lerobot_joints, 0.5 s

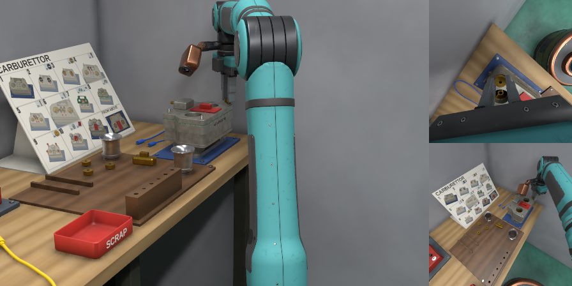R joints 27 12 83 0 85 -111, 703 -330 129, 0 0 -100, -99 10 0, 22. Camera -736 673 539, 80 -53 -30, -55 -83 0
{"j1.pos": 27.2, "j2.pos": 12.0, "j3.pos": 82.6, "j4.pos": 0.0, "j5.pos": 85.0, "j6.pos": -111.4, "grip.pos": 20}

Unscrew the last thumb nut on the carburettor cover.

{"j1.pos": 27.1, "j2.pos": 12.0, "j3.pos": 82.5, "j4.pos": 0.1, "j5.pos": 85.1, "j6.pos": -112.4, "grip.pos": 34}
